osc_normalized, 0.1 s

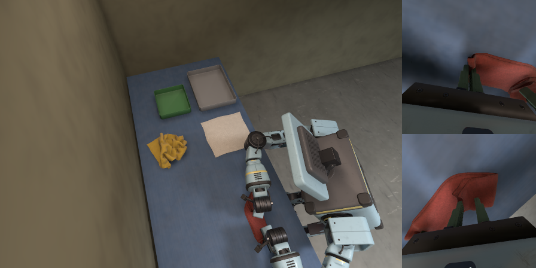R 385 71 848, -6 -25 -97, -23 -94 26, 27. L 354 226 815, 4 -13 -99, 37 -92 13, 4. Base. Camera 621 495 2179, 5 -55 -83, -100 -3 -4

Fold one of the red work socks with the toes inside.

[0.005, 0.016, 0.007, 0.000, 0.000, 0.000, 0.51, 0.000, 0.000, 0.000, 0.000, 0.000, 0.000, 1.00, 0.000, 0.000, 0.000]
